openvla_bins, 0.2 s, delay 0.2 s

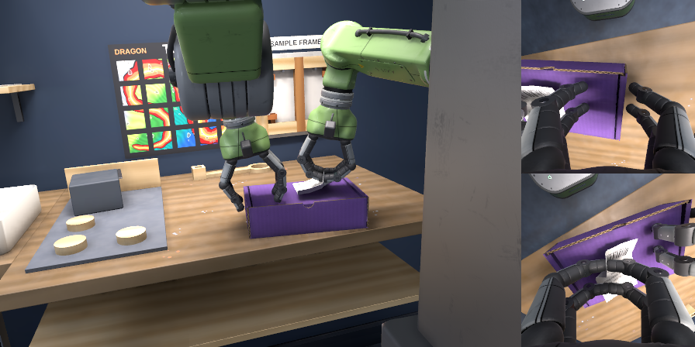R 124 11 799, -11 93 36, -97 -17 15, 0, tips 19 -7 131, 18 4 131, -18 5 131, -18 -5 131. L -6 46 784, 21 92 33, -97 23 -1, 58, tips 19 37 147, 18 -37 146, -18 -38 146, -18 37 147. Base. Camera 320, -6 -96 -26

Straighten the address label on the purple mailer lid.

128 131 129 126 118 119 0 128 128 128 128 128 128 128 128 128 128 128 128 128 128 128 128 128 128 131 128 128 128 128 128 128 128 128 128 128 128 128 128 128 128
